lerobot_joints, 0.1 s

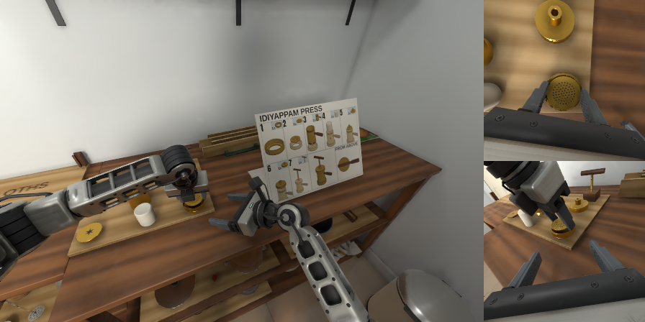R joints 15 0 -30 96 -129 57 -45, 447 111 54, 31 86 -40, 94 -34 0, 88. L joints 51 44 -61 106 -136 91 72, 486 220 45, 33 12 -94, 34 -94 0, 57. Torso joints 395. Base. Camera 126 12 482, 79 11 -61, 14 -99 0
{"right_j1.pos": 14.9, "right_j2.pos": -0.2, "right_j3.pos": -29.8, "right_j4.pos": 95.6, "right_j5.pos": -129.1, "right_j6.pos": 57.0, "right_j7.pos": -45.3, "right_grip.pos": 80, "left_j1.pos": 50.7, "left_j2.pos": 43.5, "left_j3.pos": -60.6, "left_j4.pos": 106.1, "left_j5.pos": -136.1, "left_j6.pos": 91.2, "left_j7.pos": 71.8, "left_grip.pos": 52, "t1.pos": 395.4, "forward.pos": 0.0, "left.pos": 0.0, "turn_left.pos": 0.0}

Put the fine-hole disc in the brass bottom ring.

{"right_j1.pos": 14.9, "right_j2.pos": -0.2, "right_j3.pos": -29.7, "right_j4.pos": 95.6, "right_j5.pos": -129.1, "right_j6.pos": 57.0, "right_j7.pos": -45.3, "right_grip.pos": 80, "left_j1.pos": 50.6, "left_j2.pos": 43.5, "left_j3.pos": -60.6, "left_j4.pos": 106.0, "left_j5.pos": -136.2, "left_j6.pos": 91.1, "left_j7.pos": 71.8, "left_grip.pos": 69, "t1.pos": 395.4, "forward.pos": -0.2, "left.pos": 0.0, "turn_left.pos": 0.0}
